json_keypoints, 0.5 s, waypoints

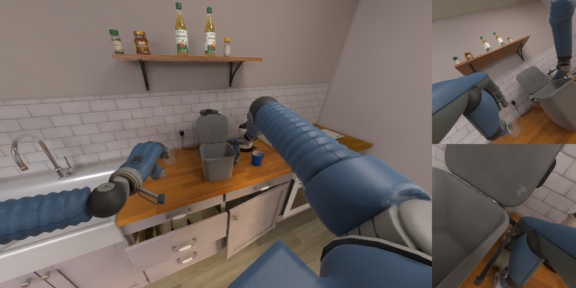R 829 -692 31, 2 12 -99, 99 -15 0, 86, tips 26 19 198, 42 131 200, 11 131 199, -18 65 106. L 692 -156 277, 58 -39 -72, -60 40 -69, 44, tips 26 -40 198, 37 -109 200, 7 -110 199, -22 -111 194. Camera 100 -56 675, 73 -49 -47, -55 -83 0
{"right": {"points": [827.5, -707.3, 150.5, 777.2, -684.3, 31.6, 881.5, -700.6, 31.3], "thumb": [26.3, 19.4, 198.4], "index": [41.7, 130.8, 200.0], "middle": [11.0, 131.0, 199.5], "ring": [-18.4, 64.6, 106.3]}, "left": {"points": [622.8, -109.6, 363.1, 673.0, -143.3, 254.6, 710.8, -168.9, 298.7], "thumb": [26.3, -40.4, 198.0], "index": [36.7, -109.2, 199.6], "middle": [7.3, -110.3, 199.5], "ring": [-21.8, -110.9, 193.6]}}

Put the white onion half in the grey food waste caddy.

{"right": {"points": [639.9, -667.4, 148.7, 588.2, -655.7, 28.8, 691.9, -675.8, 28.7], "thumb": [26.3, 19.2, 198.4], "index": [41.6, 131.1, 200.0], "middle": [11.0, 131.1, 199.4], "ring": [-18.4, 64.6, 106.4]}, "left": {"points": [622.7, -109.4, 363.1, 672.8, -143.0, 254.6, 710.7, -168.8, 298.8], "thumb": [26.5, -40.0, 198.0], "index": [36.7, -109.2, 199.7], "middle": [7.4, -109.5, 199.4], "ring": [-21.8, -111.8, 193.7]}}
